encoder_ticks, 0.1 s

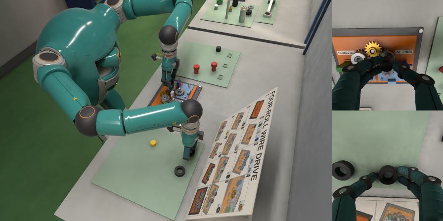R joints 99 53 -69 66 89 -89 -61, 624 -229 17, 1 1 -100, -10 99 0, 41, tips 0 -29 145, 12 28 147, -12 29 146. L joints 111 47 -72 107 -82 91 171, 435 38 81, 0 0 -100, 7 100 0, 17, tips 0 17 145, 12 -16 147, -12 -18 146. Torso joints 424. Base. Camera 768 -661 786, -31 57 -76, 91 41 -6
3170,2647,1259,2803,3060,1035,1356,41,0,-29,145,12,28,147,-12,29,146,3307,2581,1227,3266,1111,3087,3990,17,0,17,145,12,-16,147,-12,-18,146,424,0,0,2048

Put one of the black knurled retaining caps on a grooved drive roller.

3170,2647,1258,2803,3061,1037,1355,41,0,-29,145,12,29,147,-12,29,146,3304,2580,1226,3267,1107,3084,3991,2,0,7,141,12,-7,144,-12,-10,143,424,0,0,2048
